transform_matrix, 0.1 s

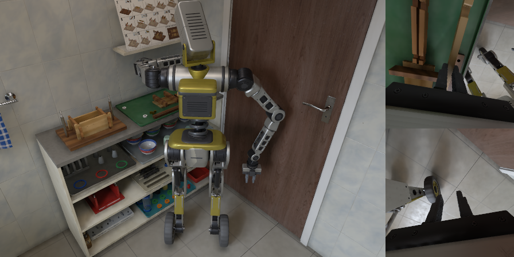R 81 -330 465, 0 0 -100, 0 -100 0, 30. L 441 84 920, 0 0 -100, -74 -67 0, 11. Base. Camera -1282 -43 1743, 83 5 -55, 5 -100 0
right matrix: 1.000 0.000 0.002 0.081 0.000 -1.000 0.000 -0.330 0.002 0.000 -1.000 0.465; gripper: 0.030
left matrix: 0.670 -0.742 -0.004 0.441 -0.742 -0.670 0.000 0.084 -0.002 0.003 -1.000 0.920; gripper: 0.011
base: 0.000 0.000 0.000

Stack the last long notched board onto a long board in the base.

right matrix: 1.000 0.000 0.002 0.082 0.000 -1.000 -0.001 -0.330 0.002 0.001 -1.000 0.466
left matrix: 0.670 -0.742 -0.003 0.441 -0.742 -0.670 -0.001 0.085 -0.001 0.003 -1.000 0.920; gripper: 0.000
base: 0.000 0.000 0.071
